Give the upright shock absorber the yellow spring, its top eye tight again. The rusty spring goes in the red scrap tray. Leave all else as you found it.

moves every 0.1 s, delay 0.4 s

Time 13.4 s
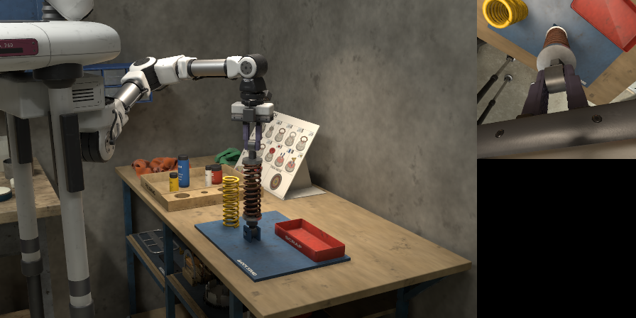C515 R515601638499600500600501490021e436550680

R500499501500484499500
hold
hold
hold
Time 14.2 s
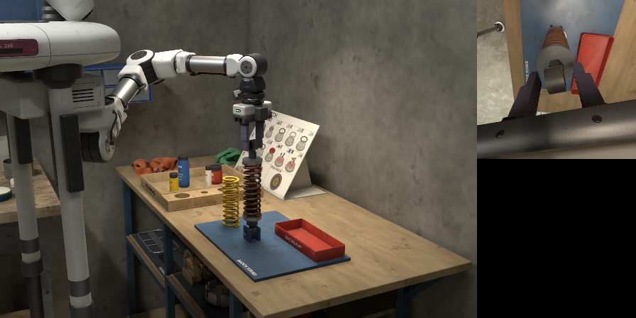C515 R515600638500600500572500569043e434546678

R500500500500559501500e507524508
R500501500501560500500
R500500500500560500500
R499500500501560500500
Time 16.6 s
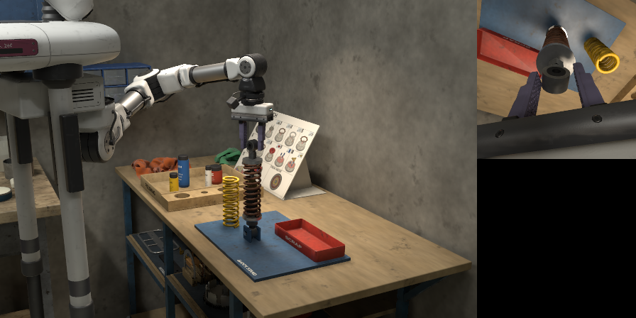C515 R515601638500600500423500564043e438560682

R500500499500556500500
R500501500500537500500
hold
hold
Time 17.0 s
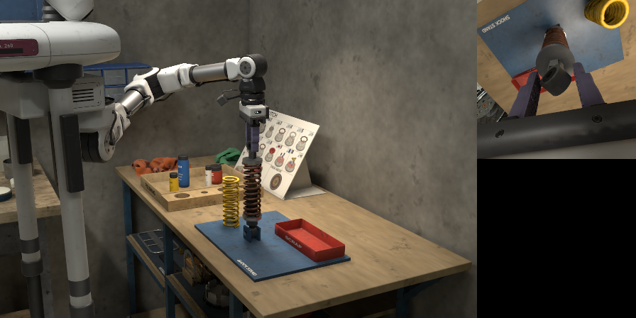C515 R515600638500600500496500600043e438560682

R500499500501500500469
hold
hold
hold
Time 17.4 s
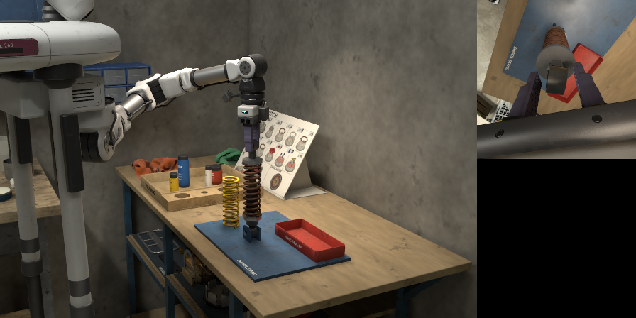C515 R515601638500600500538500592043e439564683

hold
hold
hold
hold
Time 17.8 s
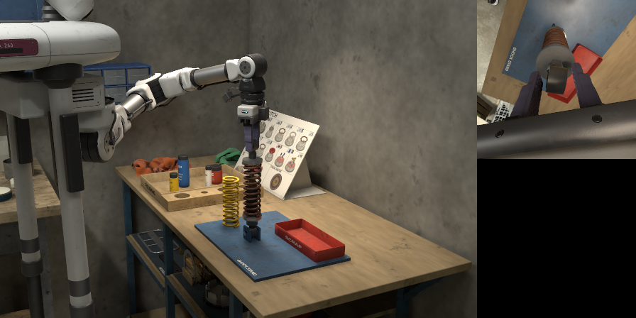C515 R515600638500600500539500592026e440563683

R500500500500477500500
R500500500500453500500
R500500500500441499500
R501500501500440499500
R501500501500440499500e492478495
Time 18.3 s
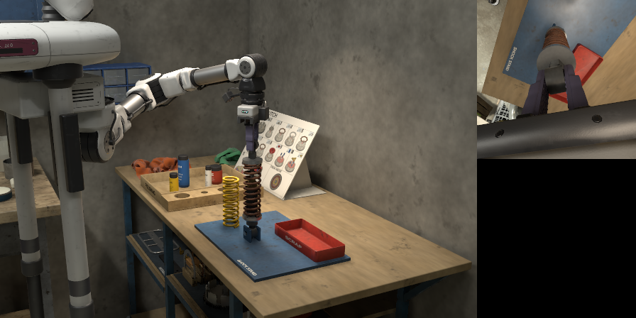C515 R515600638500600500537500593021e439563683

R501500501500440499500
R501500501500440499500
R500500501500440499500e497494499
R500500501500440499500
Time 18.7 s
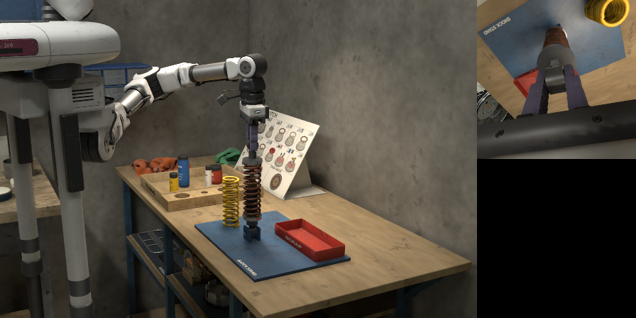C515 R515600638499600500458500591021e437555681

R500500501499440499500e499502501
R500500501499439499500e498499500
R500500501499440499500e498506503
R500500501500440499500e498500501
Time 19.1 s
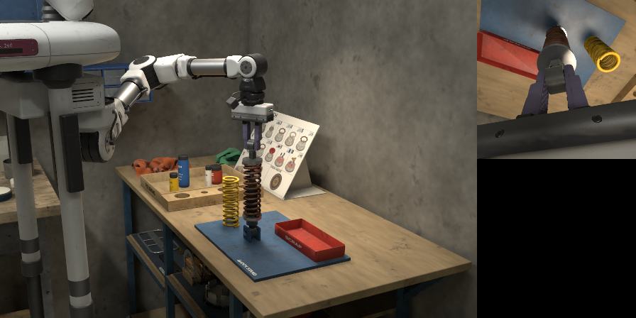C515 R515600638499600500405499530021e436550680

R499500501500440499500e499505502
R499500501500440499500e496499501
R499500501500440499500e497500501
R499500501500440499500e497497500
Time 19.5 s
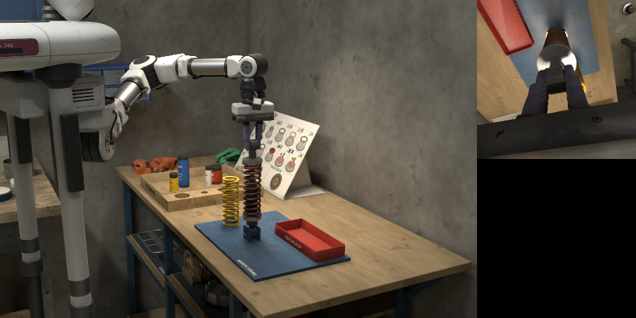C515 R515600638499600500414499449021e436550680

R499500501500440499500e499502501
R499500501500440499500e498500501
R499500501500440499500e499502501
R499500500500440499500e499500500
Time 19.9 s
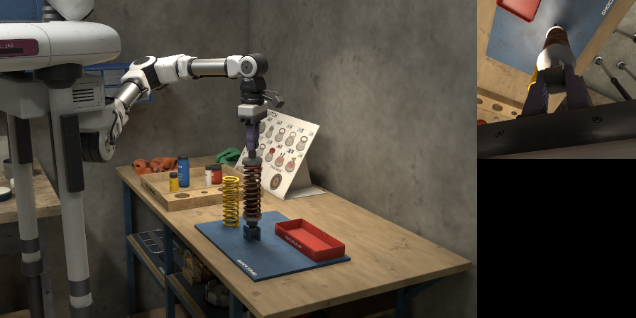C515 R515600638499600500480500402021e436550680

R499500500500440499500e500503501
R499500500500440499500e499501501
R499500500500440499500e498496499
R499500500500440499500e499499500
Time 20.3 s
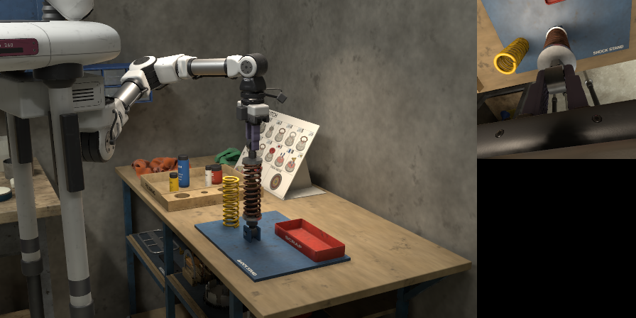C515 R515600638500600500559500420021e436551680

R499500500500440499500
R500500500500440499500e495487496
R500500500500443499522e497494498
R500500500500463499500e500505502
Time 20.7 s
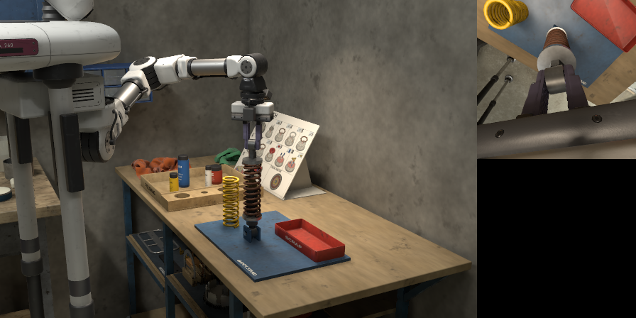C515 R515600638499600500600501490021e436550680

R500500500500485499500
R500500500500497499500
hold
hold
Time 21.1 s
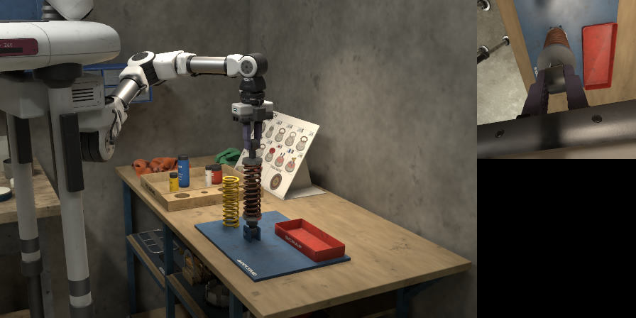C515 R515600638499600500576501565021e435548679

R501500500500504499500
R501500500500524500500
R500500500500545500500
R500500500501557500500
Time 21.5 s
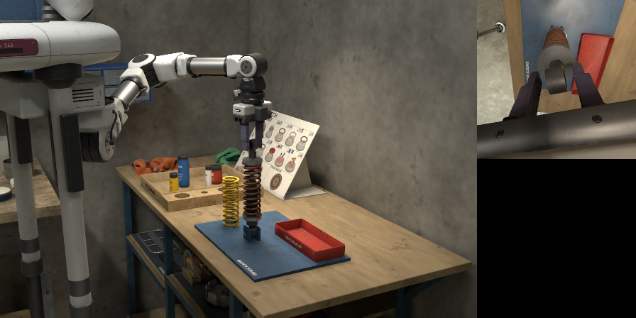C515 R515600638499600500572500569043e435549679

R500500500501559500500e507522506
R500500500501560501500
R500501500500560501500e504511502
R500501500500560501500e500503501
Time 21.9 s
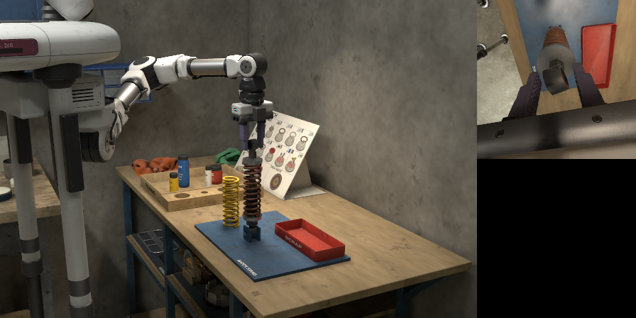C515 R515600638500600500594500535043e436553681

R499500500500560500500
R500499500501560500500e500500500
R500500500501560500500e500500500
R500500500501560500500e499496499
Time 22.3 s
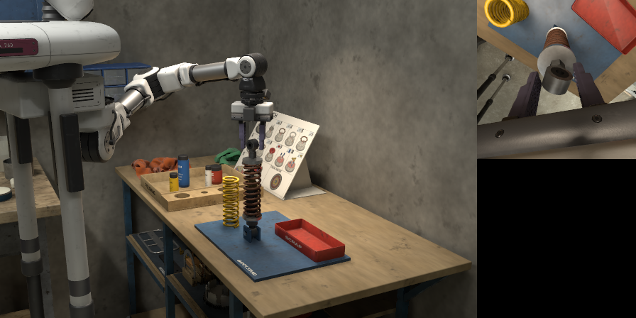C515 R515600638500600500589500454043e438559682

R500500499500560500500e499499500
R500500500500560501500e501501500
R500500500500560501500e499498500
R500500500500560500500
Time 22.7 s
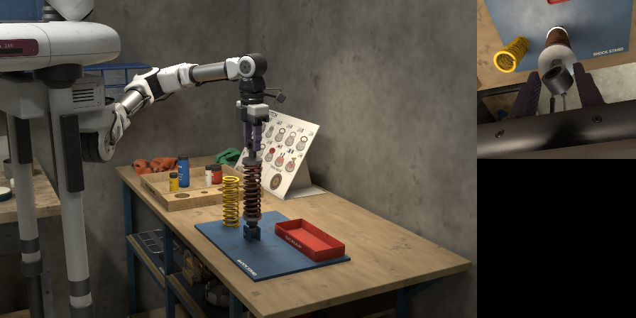C515 R515600638500600500525500403043e438559682

R500500500501560500500e500501500
R500500500501560500500e502500499
R500500500501560501500e501500500
R500500500500560501500e499498500
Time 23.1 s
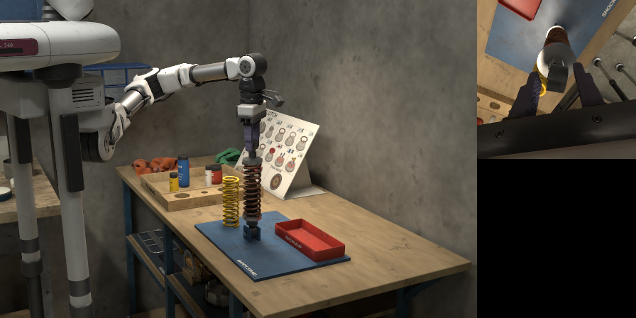C515 R515600638500600500445500417043e438559682

R500500500500560501500
R500500501500560500500e498496499
R500500500500560500500
R500500500501560500500e499496499
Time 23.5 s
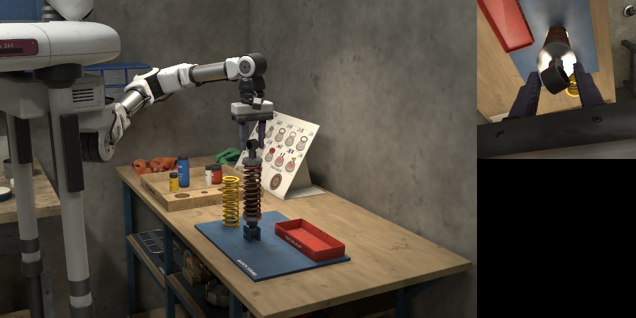C515 R515600638500600500401500486043e438559682

R500500499501560500500e499498500
R500500500501560500500
R500500500500560501500e500500500
R500501500500560501500e500500500
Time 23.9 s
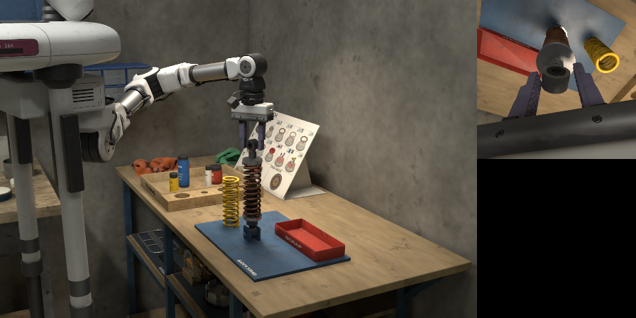C515 R515600638500600500423500564043e438560682

R500500501501556500500
R500500500501537500500
R500500500
R500500500500503500500
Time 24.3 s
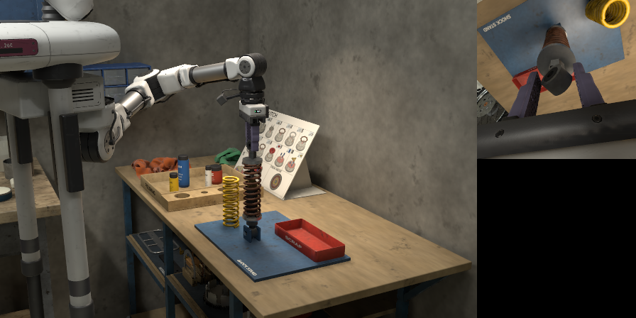C515 R515600638500600500496500600043e438559682

R500500500500500500469
hold
R500500500
hold
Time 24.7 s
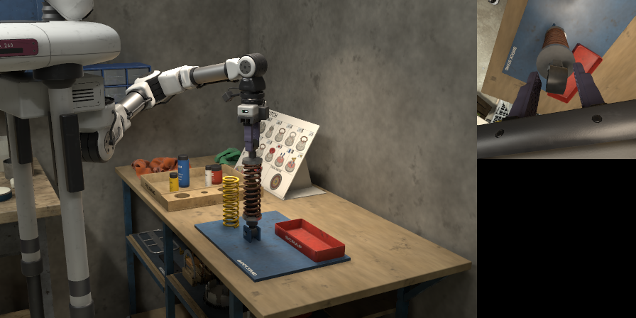C515 R515600638500600500538500592043e439561682

hold
hold
hold
hold
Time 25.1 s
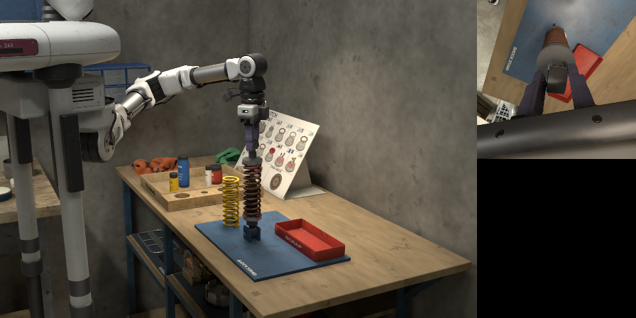C515 R515600638500600500538500592021e439561682

R500500500500477500500
R500500500500454500500
R500500500500441499500
R500500501500440499500
R500500501500440499500e492477494
R501500501500440499500
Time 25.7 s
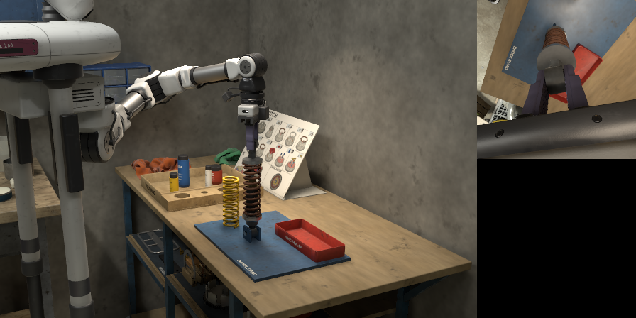C515 R515600638500600500519500598021e438559682

R500500501500440499500e497491497
R500500501499440499500
R500500501499440499500e500504502
R500500501500440499500e499500501
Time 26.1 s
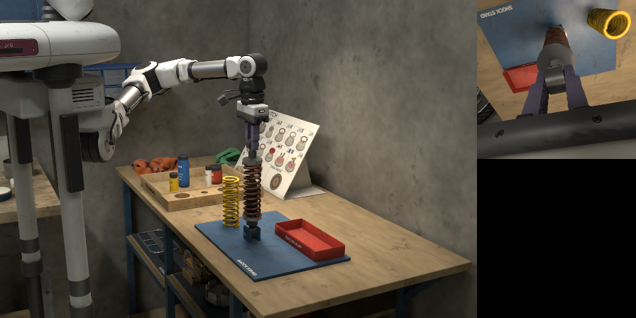C515 R515600638500600500441500580021e436551680

R500500501499440499500e499506503
R500500501499439499500e498499500
R500500501500439499500e499504502
R499500501500440499500e498499500
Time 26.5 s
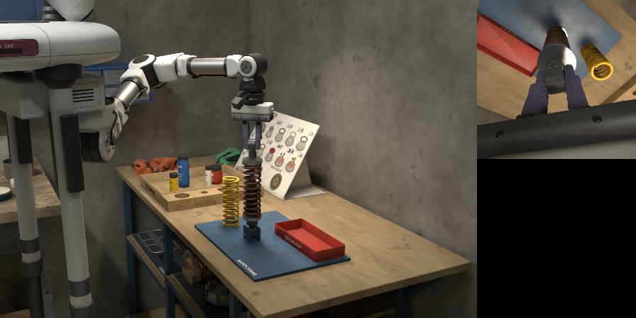C515 R515600638499600500400499510021e436550680

R499500501500440499500e498501501
R499500501500440499500e497498500
R499500501500440499500e497502502
R499500501500440499500e498500501
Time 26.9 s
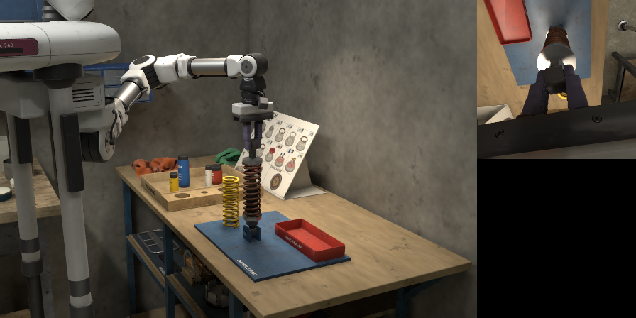C515 R515600638499600500427499432021e436550680

R499500501500440499500e499502501
R499500501500440499500e498499500
R499500500500440499500e499503501
R499500500500440499500e499501501
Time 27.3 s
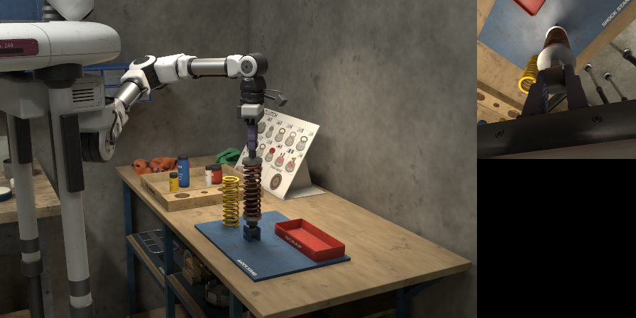C515 R515600638499600500501500400021e436550680

R499500500500440499500e498498500
R499500500500440499500e499499500
R499500500500440499500e499499500
R499500500500440499500e500502501
